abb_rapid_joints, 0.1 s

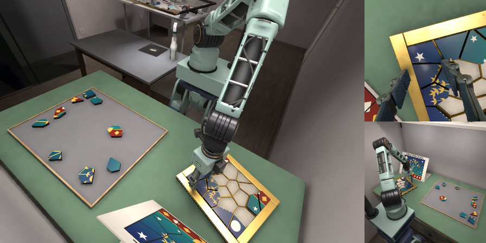R joints -52 48 -25 101 31 38 115, 452 274 60, 0 0 -100, -96 29 0, 62. Torso joints 405. Base. Camera 754 327 628, -62 -33 -71, -56 82 11
MoveAbsJ [-51.8,48.1,-25.2,101.0,31.4,38.0,115.3], vmax, fine, tool0;
g_MoveTo 61.9;
Set_torso [405.5];
Set_base [0.0,0.0,0.0];

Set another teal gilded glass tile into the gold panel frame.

MoveAbsJ [-47.5,46.5,-24.6,101.8,29.7,38.3,108.5], vmax, fine, tool0;
g_MoveTo 44.0;
Set_base [-0.1,0.2,0.0];
